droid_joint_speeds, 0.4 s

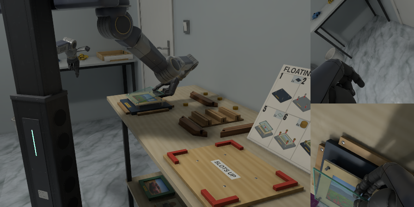R joints 26 52 -41 38 71 -100 57, 527 -147 73, -44 88 -18, 21 -10 -97, 0, tips 16 40 124, 24 53 125, 6 50 125, -10 43 56, -22 42 51. L joints 42 62 -51 48 25 -62 31, 664 467 112, 0 0 -100, -83 -56 0, 25, tips 15 -19 125, 15 -75 126, 6 -43 74, -10 -40 66, -22 -39 60. Torso joints 633. Base. Camera -875 -806 463, 87 41 -28, 41 -91 -5

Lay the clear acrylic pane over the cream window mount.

[0.20, -0.13, -0.30, 0.74, -0.35, 0.15, 0.48, 1.00, 0.000, 0.000, 0.000, 0.000, 0.000, 0.000, 0.000, 0.000, 0.000, 0.000, 0.000, 0.000, 0.000, 0.000, 0.000, 0.00, 0.00, 0.00, 0.00, 0.00, 0.00, 0.00, 0.74, 0.000, 0.000, 0.000, 0.000, 0.000, 0.000, 0.000, 0.000, 0.000, 0.000, 0.000, 0.000, 0.000, 0.000, 0.000, -0.001, 0.000, 0.000, 0.000]
